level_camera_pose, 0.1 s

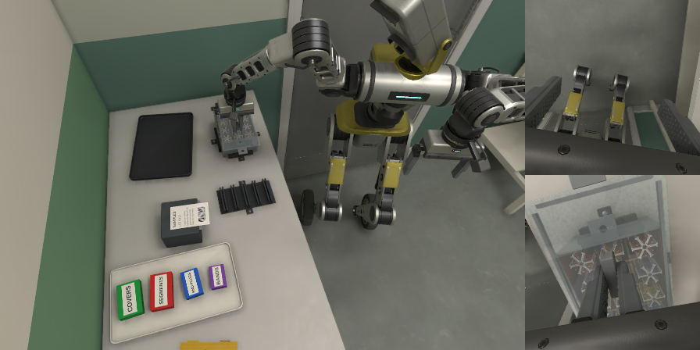R -76 818 785, 0 100 -1, -98 0 -21, 12. L 425 634 467, 0 100 0, -100 0 7, 110. Base. Camera 934, 1 81 58, 100 -1 0
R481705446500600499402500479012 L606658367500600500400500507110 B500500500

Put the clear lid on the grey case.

R478704456500600500403500477007
